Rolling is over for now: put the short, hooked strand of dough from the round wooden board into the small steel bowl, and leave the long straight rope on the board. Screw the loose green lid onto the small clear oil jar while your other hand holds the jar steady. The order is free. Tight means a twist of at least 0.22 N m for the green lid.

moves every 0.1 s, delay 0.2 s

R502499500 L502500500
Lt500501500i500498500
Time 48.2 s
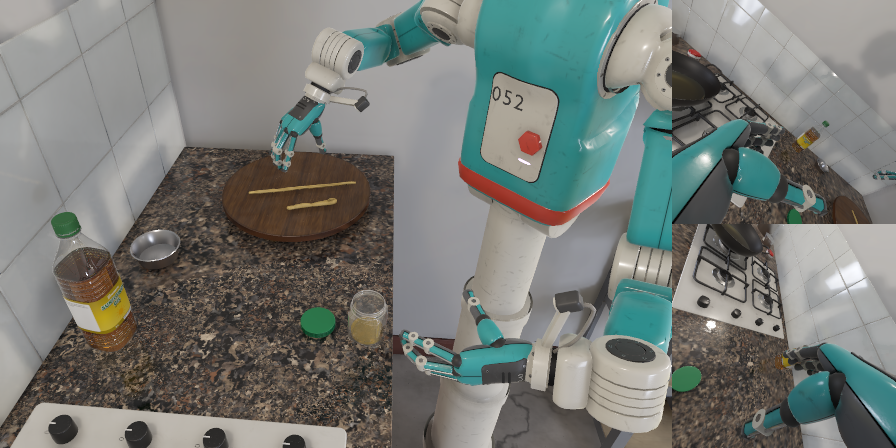C538 R488603421500600500423500437063t510492581i514569582m503570583r492570580l481569568e532575477 L526596333451503587584475548064t510508581i514430582m503430583r492430580l481431568e590600353

Lt500505498i500493497m500496498r500498499
Lt500511494i500488493m500490494r500493496l500496498
Lt499514491i500482488m500487492r500487492l499492494
Lt500512490i500489491m500488492r500487491l498488490
Li500492493m500491493l498489489
Li500495495r500494495l499493492
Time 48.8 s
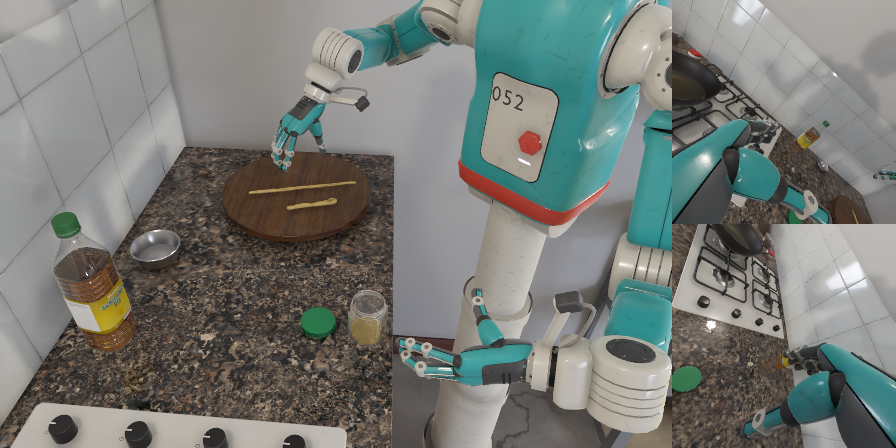C538 R488603421500600500423500437063t510492581i514569582m503570583r492570580l481569568e532575477 L526596333451503587584475548064t509520575i514417575m503419576r492420575l481426564e590600353

hold
Li500497496
hold
hold
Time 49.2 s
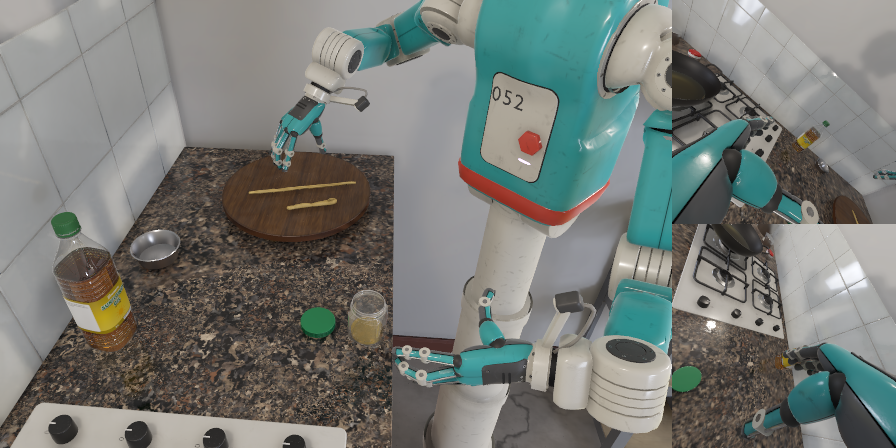C538 R488603421500600500423500437063t510492581i514569582m503570583r492570580l481569568e532575477 L526596333451503587584475548064t510525569i514413572m502412571r492412568l480418556e590600353

Rt500498499i500503498m500501499
Rt500492496i500509495m500506497r500504498l500501499
Rt500487492i500515491m500513493r500510495l499505496 Ll500499498
Rt500486490i500515490m500514491r500514492l499510492
Rm500512491r500513491l499512490
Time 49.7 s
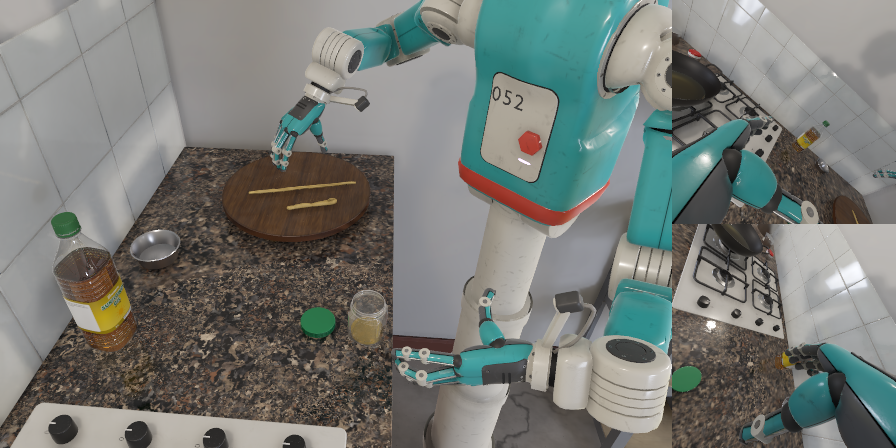C538 R488603421500600500423500437063t510488579i514575579m503573581r492572579l482569568e532575477 L526596333451503587584475548064t510525569i514412571m502412571r492412568l480418556e590600353

Rt500495495i500504496r500509493l498511489
Rl499506493
Rl499503496
hold
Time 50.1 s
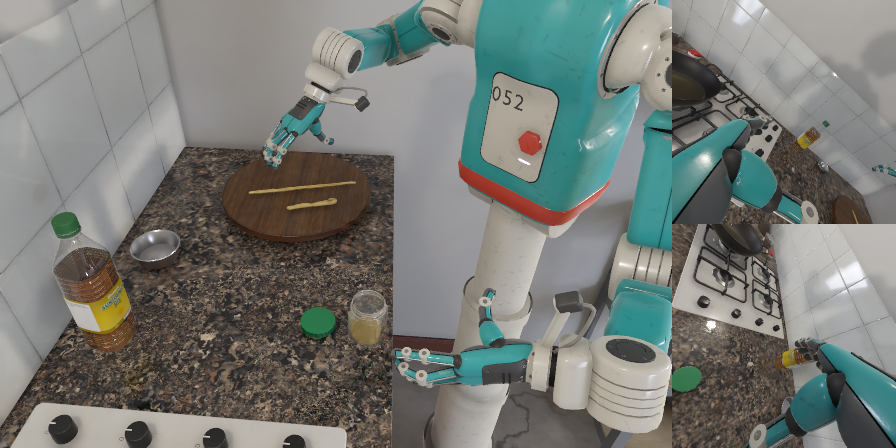C538 R488603421500600500423500437063t510476570i514587570m502588571r492588569l480582556e532575477 L526596333451503587584475548064t510525569i514412571m502412571r492412568l480418556e590600353

Li500499498
R501501500 L501501500
R501505500e500508498 L501504500e501505498
R502510500e501516497 L502510500e503511497
R502516500e501522497 L502516500e504516497
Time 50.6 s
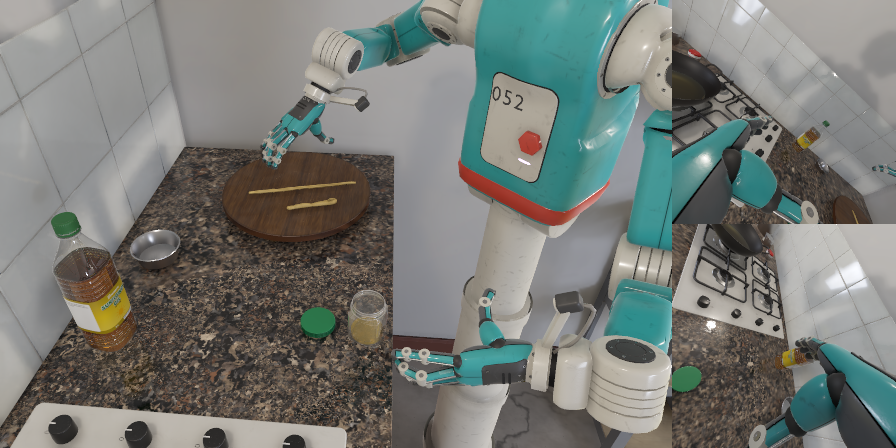C538 R488603421500600500423500437063t510475570i514587570m502588571r492588569l479583554e532575477 L526596333451503587584475548064t510525569i514412571m502412571r492412568l480418555e590600353

R502520500e501524497 L502520500e503519497
R502525500e502526497 L502525500e503521498
R502526501e503526498 L502526500e502521498
R501523501e501525498 L501523500e502521498
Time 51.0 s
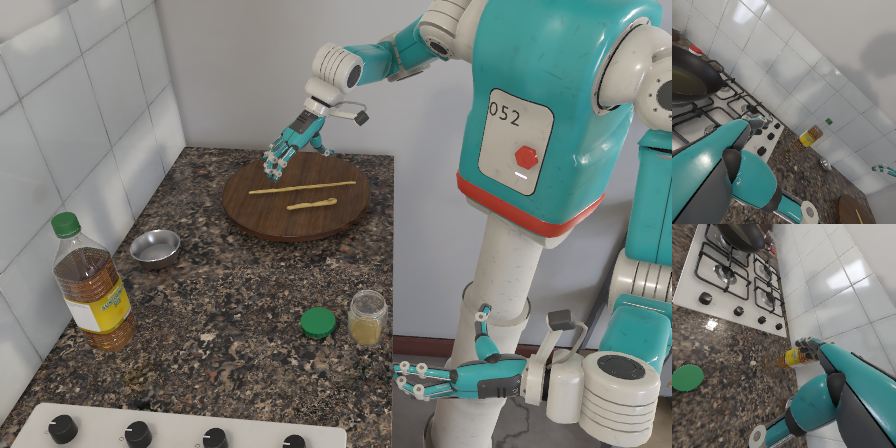C538 R488609421500600500423500437063t510475570i514587570m502588571r492588569l479583554e533583475 L526602333451503587584475548064t510525569i513412571m502412571r492412568l480417555e591606352

R501522500e500524498 L501522500e501521498
R502520500e499523498 L501520500e501521498
R502520500e500523499 L502520501e501521498
R501521500e500523499 L502521501e501521499
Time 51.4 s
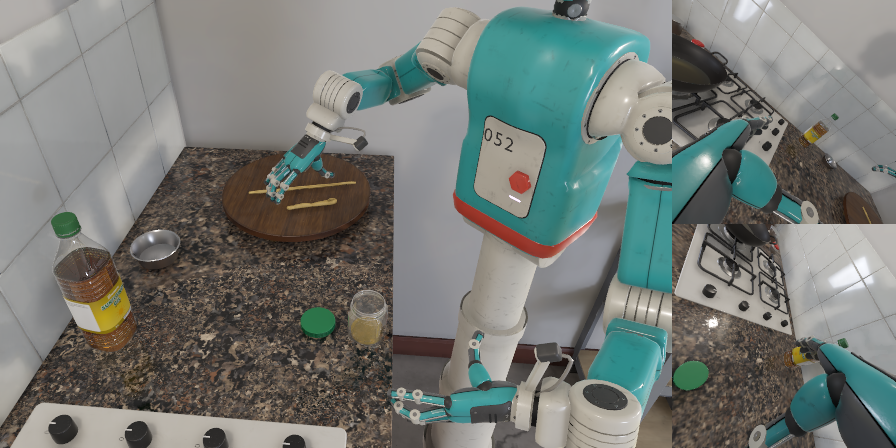C538 R488621421500600500423500437063t510475570i514587570m502588571r492588569l479583554e534597475 L526614333451503587584475548064t510525569i514412571m502412571r492412568l480417555e593617351

R501520500e500523499 L502521500e501520498
R502520500e500522499 L501521500e501520498
R502519500e500522499 L501520500e501520498
R501520501e500522499 L501520500e501520498
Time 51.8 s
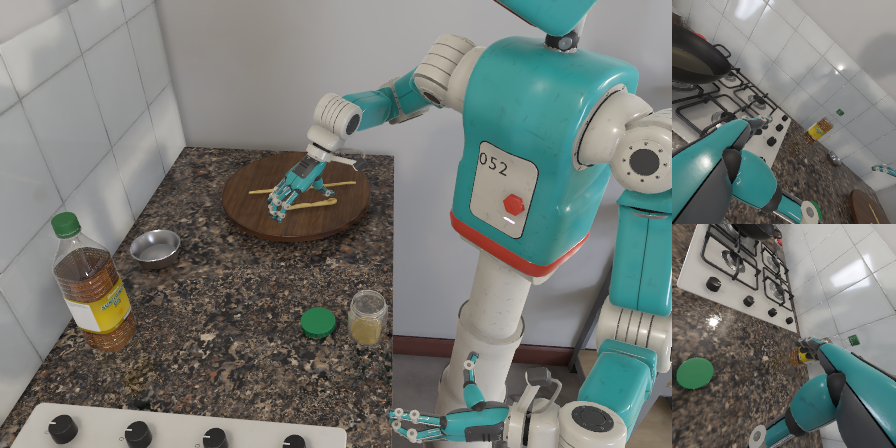C538 R488630421500600500423500437063t510475570i514587570m502588571r492588569l479583554e534606474 L526623333451503587584475548064t510525569i514411571m502412571r492412568l480417555e593626350

R501521501e500522499 L502520500e501521498
R502521500e500523499 L502521500e501521499
R502520500e499523499 L501520500e501521499
R501520500e499523499 L501520500e501521498
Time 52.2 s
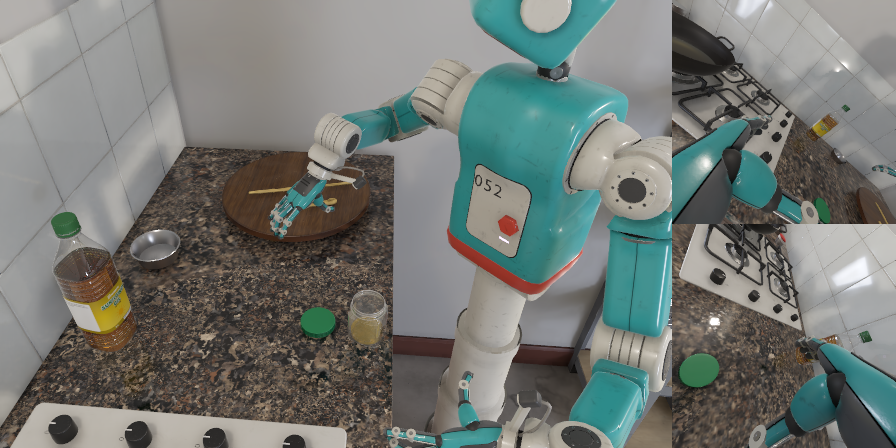C538 R488638421500600500423500437063t510475570i514587570m502588571r492588569l479583554e534613474 L526631333451503587584475548064t510525569i514411570m502412571r492412568l480417555e594633350

R501521500e500523498 L501521500e501521498
R501520500e501524497 L502521501e501521498
R501520501e501527496 L502520501e502520498
R501518501e501528495 L501518501e502520497
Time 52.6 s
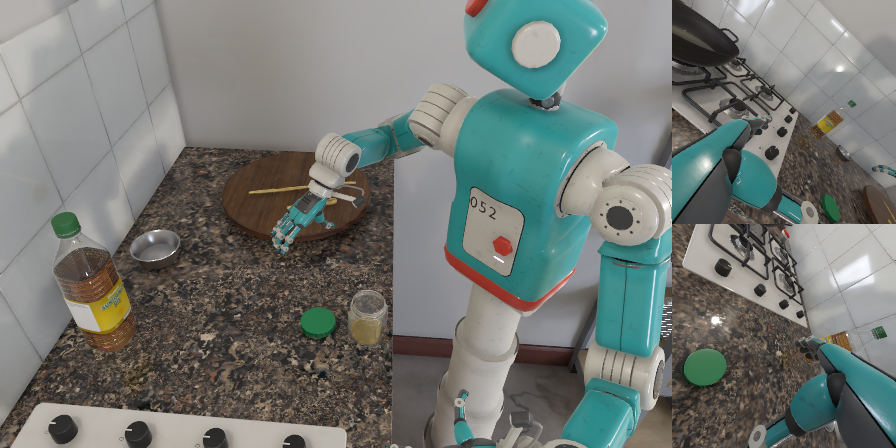C538 R488647421500600500423500437063t510475570i514587570m502588571r492588569l479583554e535623473 L526640333451503587584475548064t510525569i514411570m502412571r492412568l480417555e594641349

R501514501e498525496 L501514500e502519496
R501508500e498517497 L501508500e501512497
R501503500e499508497 Le501504498
hold
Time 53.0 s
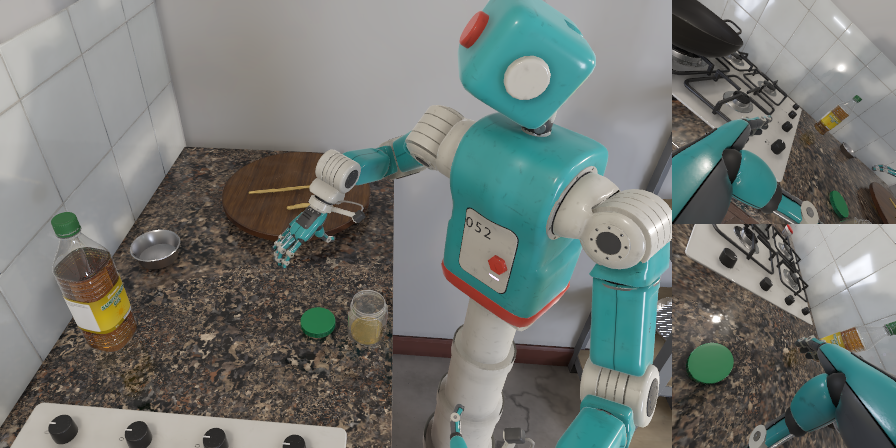C538 R488655421500600500423500437063t510475570i514587570m502588571r492588569l479583554e535635471 L526648333451503587584475548064t510525569i514411570m502412571r492412568l480417555e596651348

hold
hold
hold
hold
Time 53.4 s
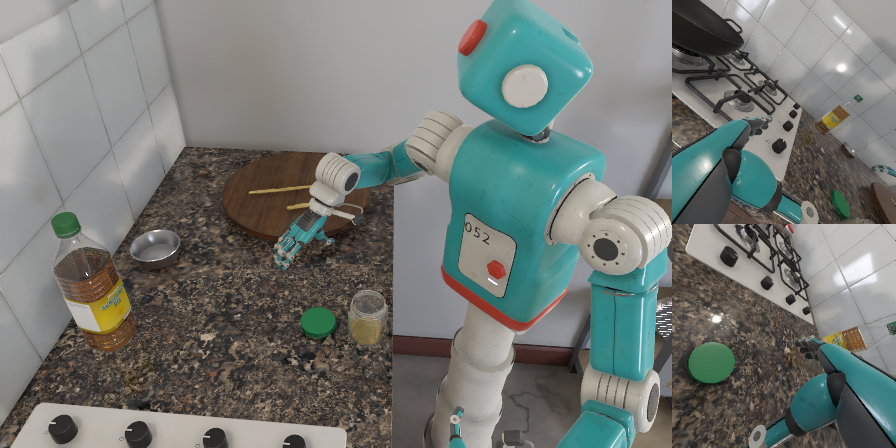C538 R488655421500600500423500437063t510475570i514587570m502588571r492588569l479583554e535636471 L526648333451503587584475548064t510525569i514411570m502412571r492412568l480417555e596651348

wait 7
Le508495492
L501499500e517488482
Le520482476
Le518480476
L502500500e514479477
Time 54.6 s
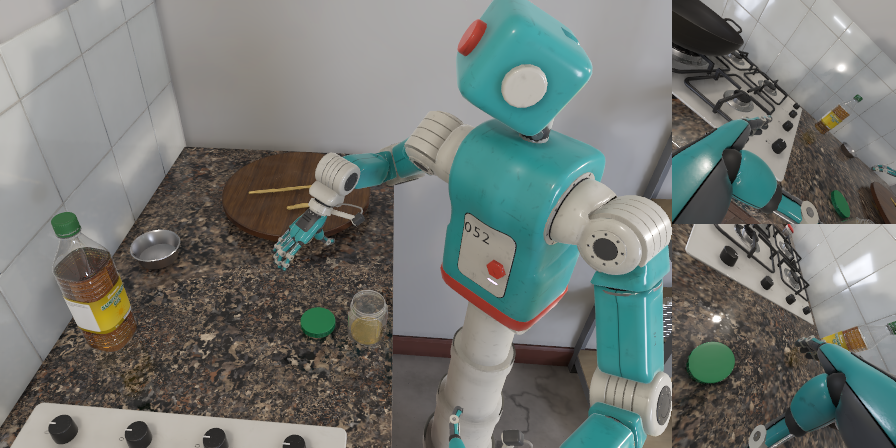C538 R488655421500600500423500437063t510475570i514587570m502588571r492588569l479583554e535636471 L525648333451503587584475548064t510525569i514411570m502412571r492412568l480417555e601647342

Le511478479
Le507478480
Le504479482
R500500500500499500500t500502502i500496504m500495504r500495504l501497504 L501500502t500498502i500508505m500504504r500504504l501504505e502482485
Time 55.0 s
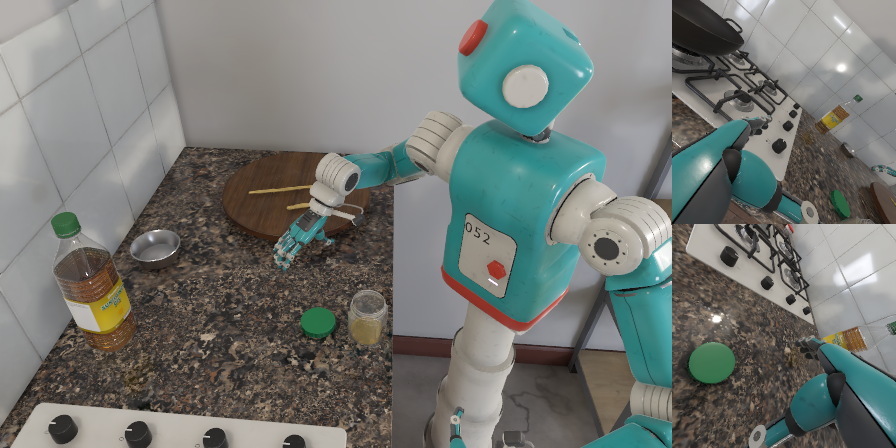C538 R488655421500600500423500437063t510475570i514587570m502588571r492588569l479583554e535636471 L526648333451503587584475548064t510525569i514411570m503412571r492412568l480417555e606640335

R495502497500492500500t500504504i500495504r500494504 L501504511498499500500t500496504i500508505m500505504r500505504e503492494
R489504494500484500500i500495504m500495504r500494504l501497504 L500508523495498500500t500496504i500506503m500505504r500505504e505501502
R485507491500477500500t500503503i500494504m500495504r500495503l501496504 L499513536492498500500t500497503i501501500m500504503r500504503e506505506
R484509490499472500500m500496503 L499516544490497501500i501499499e504505506
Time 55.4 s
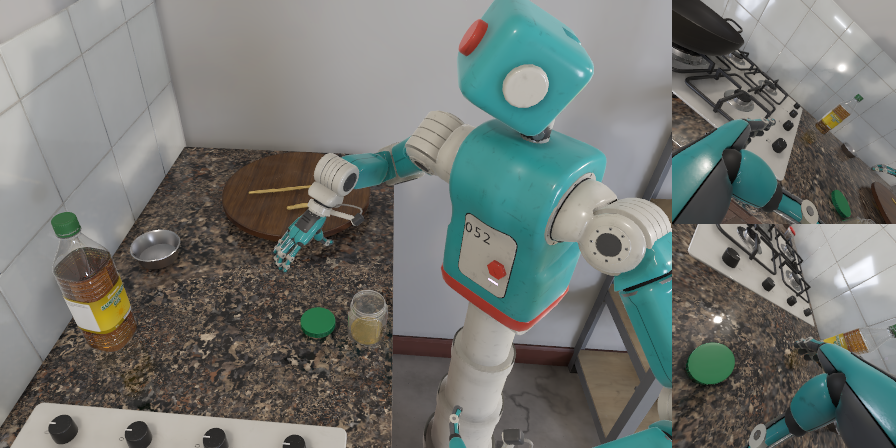C538 R487656420500600500428500431063t510478572i514583574m503584574r492583572l480581557e532635471 L526649335450505586583476550064t510522572i513420577m503416574r492416572l481421559e609633330

R488511489499469500500t500502502 L499518548489497501500t500498502i500499498m500501501r500501501
R493512490500469501500t500503502l500499501 L498517549490497500500t500499501i500497497
R499513491500469501500i500498501m500498500 L499516548490497500500i500497497e479495488
R504514491500469500500t500499499i500501500m500499500 L500517546490496500500i500497497e475501492
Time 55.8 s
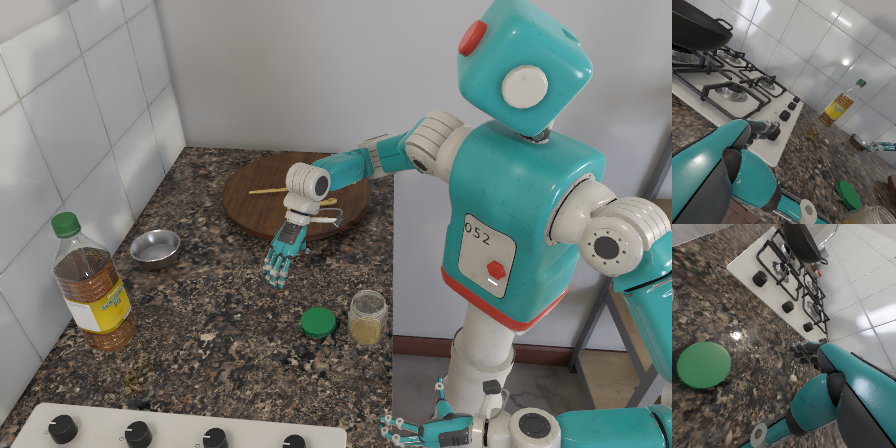C538 R481660416500600500461500408063t510481575i514578577m503579577r492580575l481577561e521630470 L524657354447517583581484556064t510519575i514422578m503419576r492419574l481421560e608634330

R511515492500469500500t500501500i500501500 L501519546490496499500i500498498e474512502
R516517494500469500500m500501500 L501519547490497499500i500498498e475520512
R520518494499469500500 L501519547489497498500i500498498e478525520
R523517494499470500500 L500518545490497498500i500498498e482527527
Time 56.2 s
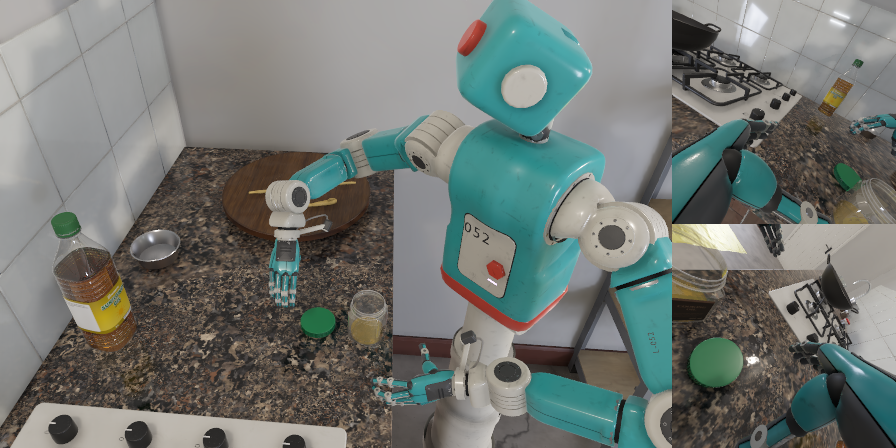C538 R482666412500600500500500400063t510482575i514579577m503578577r492580575l481577561e516629468 L523663371443527577579491561064t510519575i514421577m503419576r492419574l481421560e600636329

R520514495500475500500 L500513536492498499500i500498498e488522526
R515510497500481501500 L501509524495498500500i501498498
R509506498500489501500 L501505512497499500500i501498498
R505502499500496500500 Li500498498
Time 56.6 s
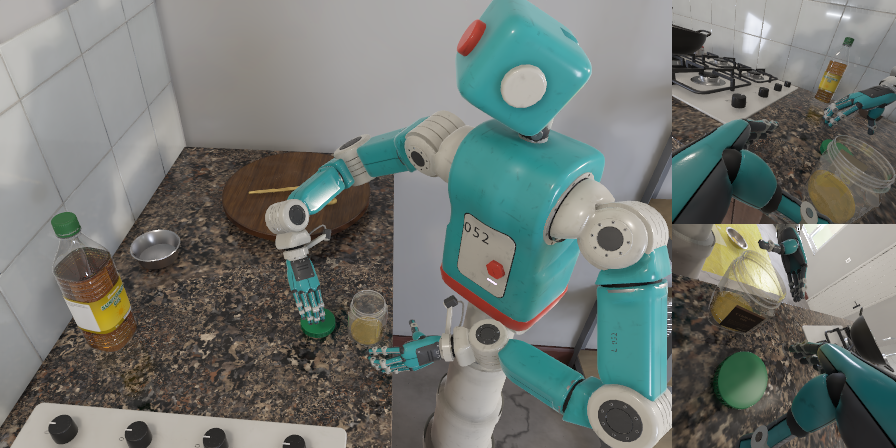C538 R490673410500600500543500410063t510483576i514579577m503579577r492580575l481577561e513631464 L523671390440539570576499565064t510519575i513421578m503419576r492419574l481421560e593647341

Li500498497
hold
Li500499498
hold
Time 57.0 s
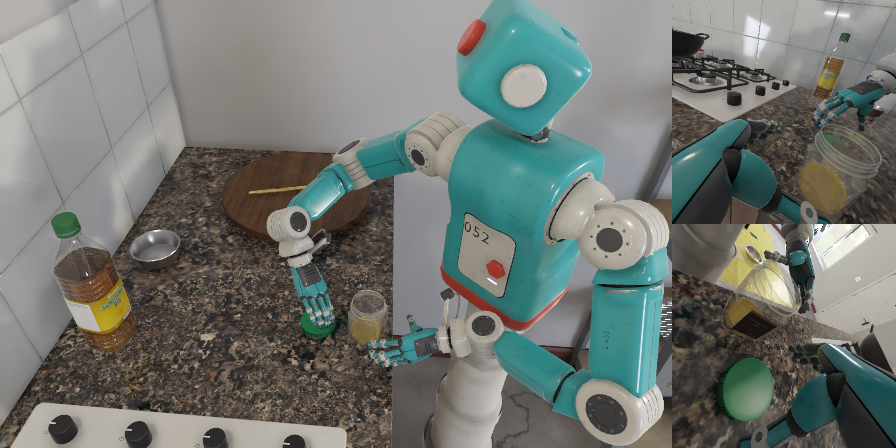C538 R492675409500600500549500413063t510483576i514579577m503579577r492580575l481577561e513632464 L523672392440541569575500566064t510519575i514420577m503419576r492419574l481421560e592648342

hold
hold
hold
R503499500 L503499500
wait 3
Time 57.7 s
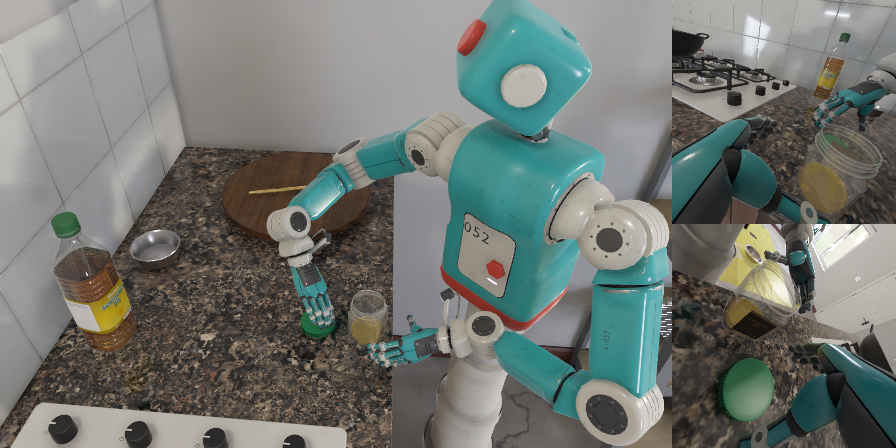C538 R492675410500600500549500413063t510483576i514579577m503579577r492580575l481577561e513632464 L523672392440540569575500566064t510519575i514419575m503419576r492419574l481421560e592648342

R501506500t500501501i500496502m500496502r500497502l500497503 L499505507501499500500
R502514500t500506503i500494502m500499500r500496503 L495511515502498501500
R502519501t501520506i500486504m500494501r500497502 L492513519502498502500
R502519501t500502501i500499500m500499501 L490513520
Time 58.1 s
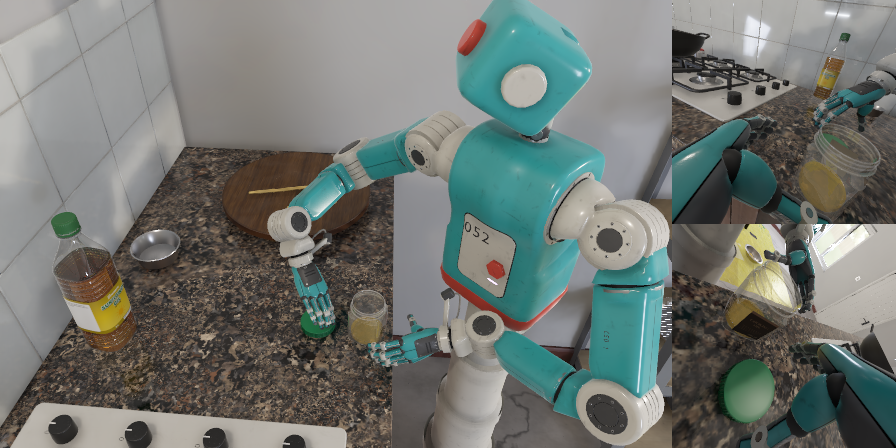C538 R492676409500600500549500413063t510484577i514577578m503577578r492578576l481575563e514633463 L522673394439540569575500566064t510519575i514419575m503419576r492419574l481421560e591650345

R502515500t500510503i500495502m500497502 L490510516501499501500
R501511499t500490497i500506499m500501501 L492507512
R501506499t500493498i500504499 L496503506
hold
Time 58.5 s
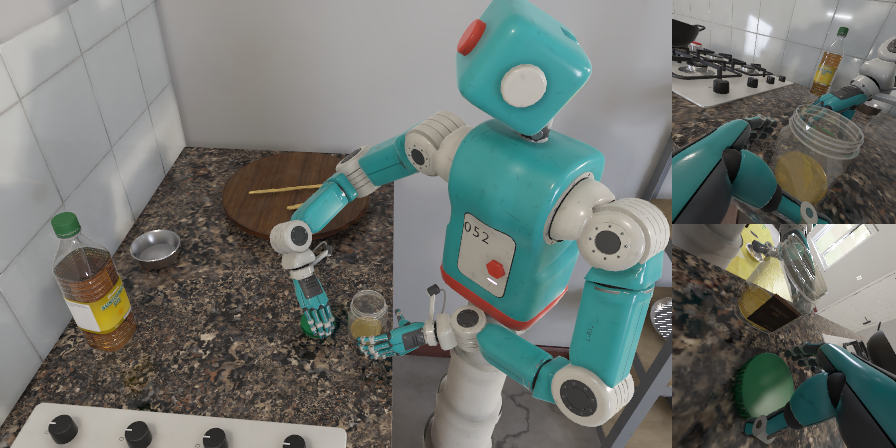C538 R492684410500600500549500413063t510495581i514570581m503574580r492576577l481574564e515636461 L518678401437537568574500568064t510519575i514419575m503419576r492419574l481421560e587653353

hold
L502500500
hold
hold
Rt500511504i500490504m500488503r500488503l501487507 Lt500493504i500510506m500512506r500513506l501510508
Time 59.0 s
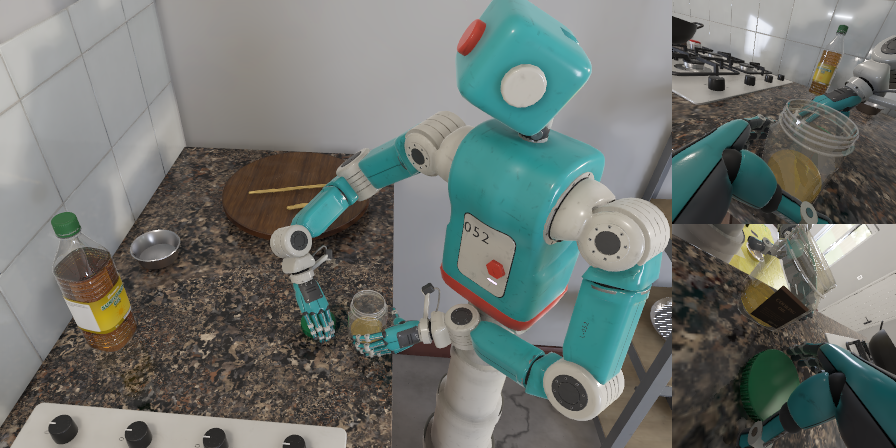C538 R492685410500600500549500413063t510486579i514575579m503575580r492576577l481574564e515636461 L517679402437537568573500568064t510519575i514419575m503419576r492419574l481421560e587653353

Rt500514504i500488504 Lt500488506i500512507m500513506
Ri500489503m500489502r500490502 Li500512506m500512505r500512505l501510507
Rt500505501i500496501r500493501 Lt500493503i500513503m500511502r500510502l500511506
Rt500512502i499491502 Li500510501m500513501r500513501l500509504
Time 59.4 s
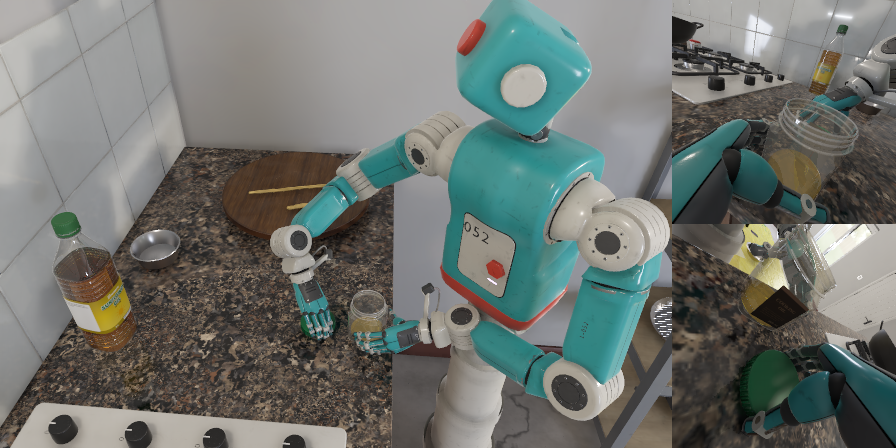C538 R492685410500600500549500413061t510495582i514566582m503566582r492564580l482562571e515636461 L517679402437537568573500568064t510509580i514430582m503431582r492431580l482431567e587653354

Rt501529500i499483501m500491500 Lt500501500i500503500m500504500r500505500l500504502
Rt502542495i499476500m500488500r500495500 Lt501481503i500505501m500499500
Lt501463501i500512502m500501500r500498499
Rt501544494i499473498m501483499r501494500l500497501 Lt502454496i499521501m500508500r500506500
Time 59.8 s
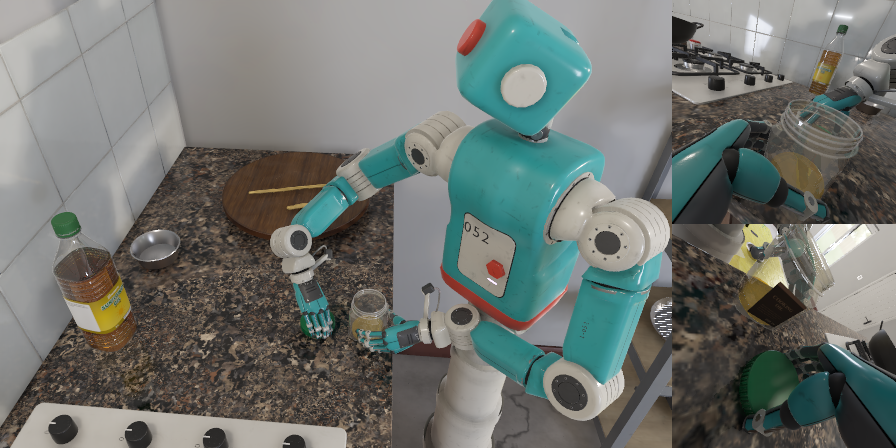C538 R492685410500600500549500413059t511496582i514565583m502565583r491562580l482561571e515636461 L517679402437537568573500568063t510509581i514436583m503437583r492439580l482438571e587653354

Rm501483498 Lt502460495i499526500m500513499r500510500
Lt502461495i499530498m500518498r501512501l500503501
Lt501461495i500530498
Lr501510500
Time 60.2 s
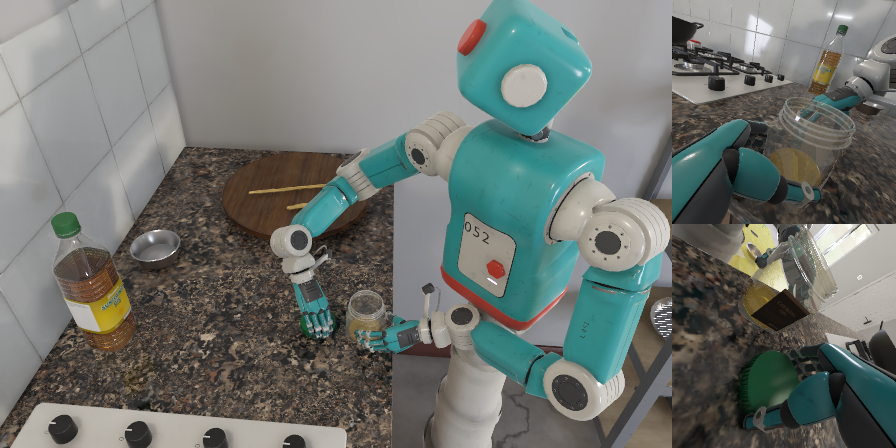C538 R492685409500600500549500413058t511496582i514564583m502564583r491562580l482558572e515636461 L517679402437537568573500568058t511502583i513434583m502435583r491437580l482439571e587653354

Lt500458494i500527498m501514498r500508500
hold
R502497500
R501484500500499500500
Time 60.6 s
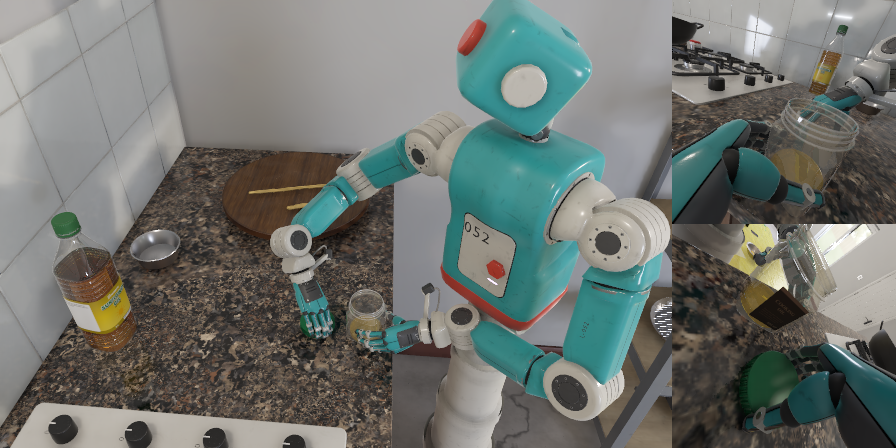C538 R492685410500600500549500413058t511496582i514564583m502564583r491562580l482558572e515636461 L517679402437537568573500568058t510504582i514436583m503437583r492439581l482441572e587653354

R500469500500496500500 L500499499
R498456501500487501500t500545494i499475498m501485499r501494500 L496494493
R496449501500479501500 L490490486500499500500
R496452498500474500500 L485491478499498501500
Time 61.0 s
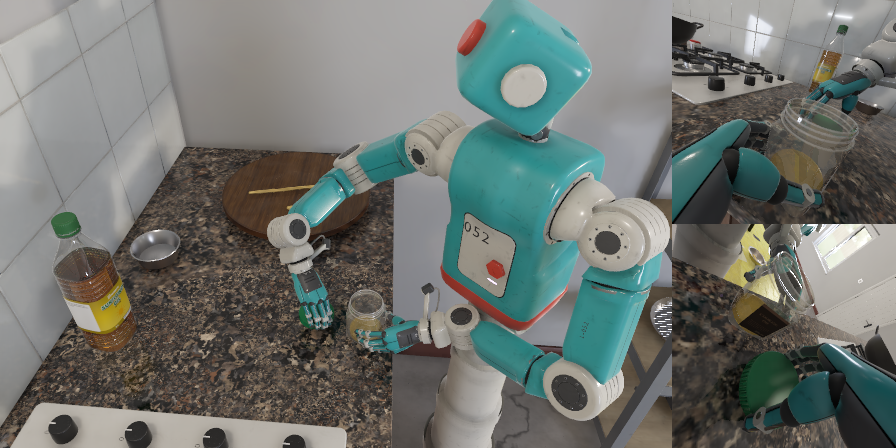C538 R491673410500600500556500417058t510496582i514564583m502564583r491561580l482558572e512631463 L516678401437537568573500568058t510504582i514436583m503436583r491439581l482441572e586653353

R498460494500472500500 L481495473499497501500
R502473486500472500500 L479498471499497501500
R505485479500472500500 L479499471499498501500
R508495474500472500500e483505463 L481501473499498501500
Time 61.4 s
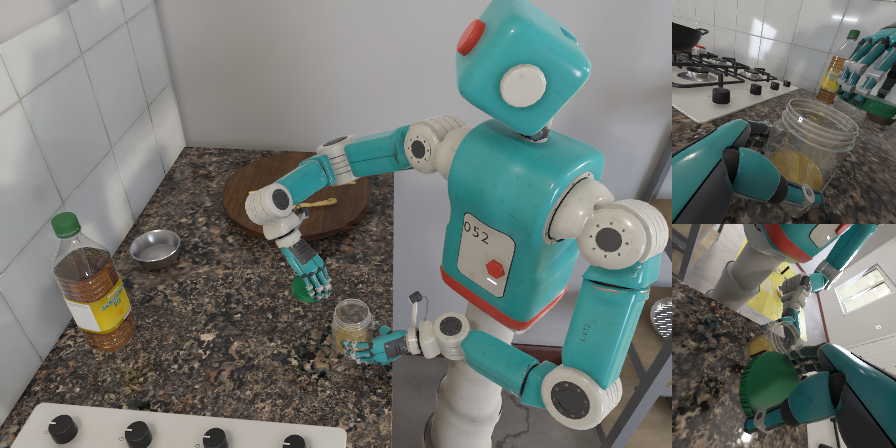C538 R490657407500600500583500445059t510496582i514564583m502564583r491562580l482558572e503627457 L508676391434538566571501570058t510504582i514436583m503436583r491439581l482441572e583651348

R510500471500472500500e484501463 L483503476500498501500
R511502470500472500500e485498462 L488507483500498501500
R511502470500472500500e488497460 L493509489
R511502470500473500500e491495459 L497506495t500458495i500526498m500514499r501508500
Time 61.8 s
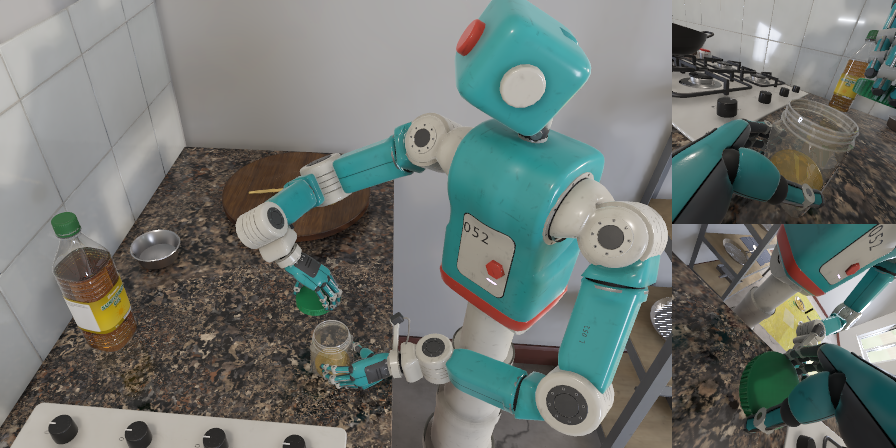C538 R493656397500600500598500478059t510496582i514564583m502564583r491562580l482558572e498629446 L501677381433537564569502572058t510504582i514436583m503436583r491439581l482441572e580649346

R511502472499474501500e493492460
R509502477499479501500e495491468 L502500500
R506501485500486500500e497492477
R503500492500493500500e498495487
